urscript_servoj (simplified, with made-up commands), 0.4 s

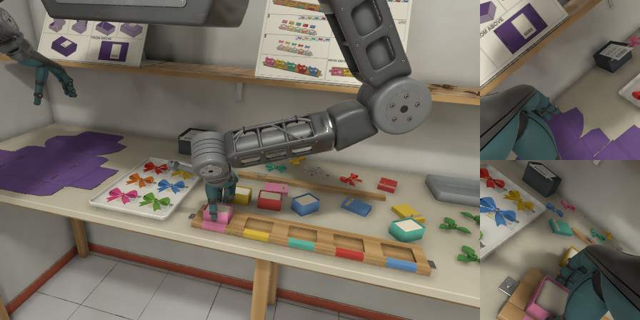R joints 19 38 -118 117 -34 -87 111, 96 -92 42, 0 -1 -100, 99 12 0, 41, tips 15 19 124, 24 74 125, 6 75 125, -10 42 56. L joints -61 0 58 137 72 -63 -42, 145 475 248, 1 -1 -100, -100 2 -1, 96, tips 15 12 123, 21 -106 124, 4 -106 125, -13 -107 122. Torso joints 527. Base. Camera -491 -363 476, 85 32 -41, 37 -93 5
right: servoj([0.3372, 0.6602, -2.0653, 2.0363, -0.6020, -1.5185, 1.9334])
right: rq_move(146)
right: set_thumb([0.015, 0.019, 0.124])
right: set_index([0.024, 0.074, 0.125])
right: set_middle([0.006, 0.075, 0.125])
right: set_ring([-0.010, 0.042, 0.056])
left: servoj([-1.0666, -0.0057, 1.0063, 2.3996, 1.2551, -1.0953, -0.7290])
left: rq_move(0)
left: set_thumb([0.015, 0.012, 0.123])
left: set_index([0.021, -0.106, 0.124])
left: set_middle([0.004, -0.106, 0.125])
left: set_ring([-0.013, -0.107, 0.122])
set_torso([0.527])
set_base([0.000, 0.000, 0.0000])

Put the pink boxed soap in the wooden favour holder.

right: servoj([0.3338, 0.6562, -2.0631, 2.0231, -0.6030, -1.5112, 1.9384])
right: rq_move(128)
right: set_thumb([0.015, 0.014, 0.124])
right: set_index([0.024, 0.079, 0.125])
right: set_middle([0.006, 0.079, 0.125])
